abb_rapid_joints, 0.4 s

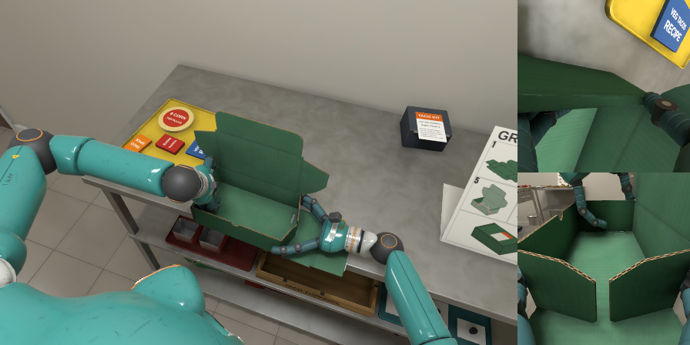R joints 34 45 -35 86 135 -58 -3, 444 -81 902, 3 99 -14, 100 -3 4, 126, tips 0 -79 142, 12 79 142, -12 78 144. L joints 73 51 -72 123 40 -90 -76, 473 129 919, 59 7 -81, 77 25 58, 69, tips 0 48 144, 12 -38 146, -12 -39 147. Torso joints 484. Base. Camera 25 -158 1633, 58 21 -79, 34 -94 0
T_ROB_R: MoveAbsJ [33.6,45.0,-34.7,85.6,134.8,-58.0,-2.9], vmax, fine, tool0;
T_ROB_R: g_MoveTo 126.1;
T_ROB_R: Set_thumb [0.0,-79.4,142.4];
T_ROB_R: Set_index [11.5,78.7,142.5];
T_ROB_R: Set_middle [-11.5,77.7,143.6];
T_ROB_L: MoveAbsJ [72.9,50.5,-71.6,123.2,40.0,-90.2,-76.5], vmax, fine, tool0;
T_ROB_L: g_MoveTo 69.0;
T_ROB_L: Set_thumb [0.0,47.7,144.4];
T_ROB_L: Set_index [11.5,-38.3,146.4];
T_ROB_L: Set_middle [-11.5,-38.6,146.5];
Set_torso [484.1];
Set_base [0.0,0.0,0.0];

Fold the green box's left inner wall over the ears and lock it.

T_ROB_R: MoveAbsJ [33.9,45.4,-34.4,85.9,134.8,-58.3,-2.8], vmax, fine, tool0;
T_ROB_R: Set_thumb [0.0,-46.2,150.8];
T_ROB_R: Set_index [11.5,57.6,149.4];
T_ROB_R: Set_middle [-11.5,39.2,152.5];
T_ROB_L: MoveAbsJ [72.3,51.5,-72.6,125.3,36.0,-89.8,-75.7], vmax, fine, tool0;
T_ROB_L: g_MoveTo 51.2;
T_ROB_L: Set_thumb [0.0,28.4,145.2];
T_ROB_L: Set_index [11.5,-38.8,147.2];
T_ROB_L: Set_middle [-11.5,-39.2,146.5];
Set_torso [482.5];
Set_base [0.1,-0.2,0.0];
